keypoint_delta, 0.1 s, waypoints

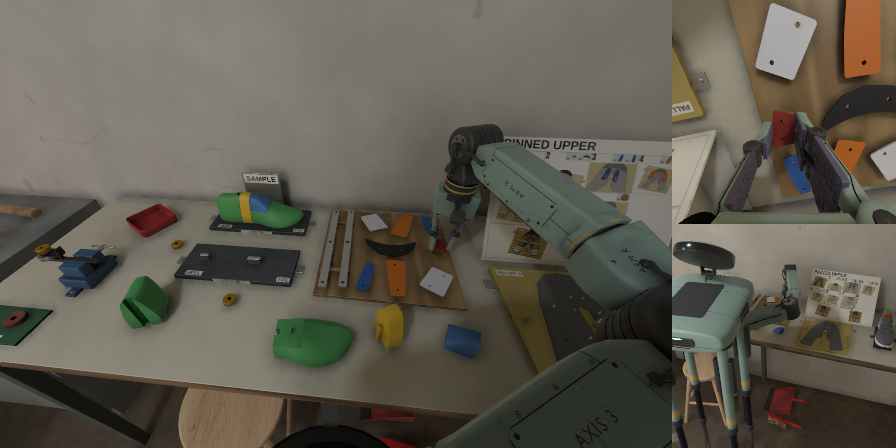R 260 436 468, 1 100 0, -95 0 31, 27. Base. Camera 489, 0 63 77, 100 0 0

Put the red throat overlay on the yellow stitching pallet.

R588486454479499491521499509 B500500500
